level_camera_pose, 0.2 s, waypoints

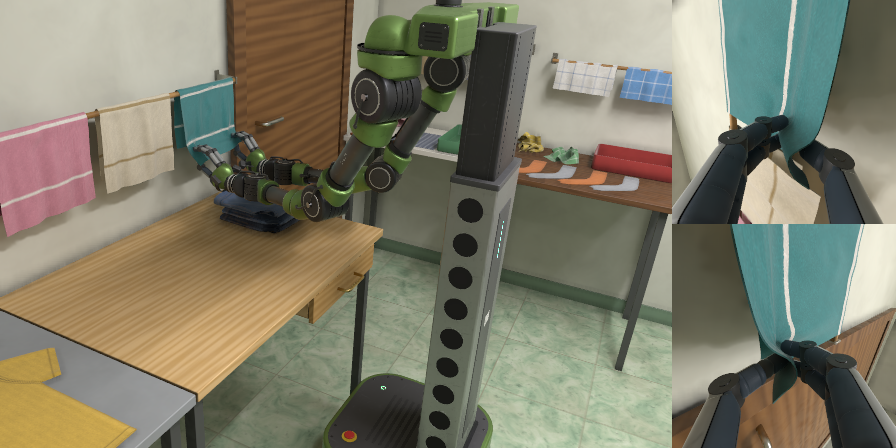R -322 593 2023, -66 -60 45, 50 -80 -34, 0, tips 0 -4 141, 12 5 144, -12 5 144. L -413 592 1844, -71 -60 37, -53 80 28, 0, tips 0 5 145, 12 -4 147, -12 -4 146. Base. Camera 1631, 2 41 91, 100 -5 0
R420648756434440545550420466000t500500500i500500500m500500500 L397648711429440537447580528000t500500500i500500500m500500500 B500500500

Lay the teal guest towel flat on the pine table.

R424643753434441545549420467000t500518489i500486493m500484492 L401643709429440537447580528000t500472481i500524487m500522487
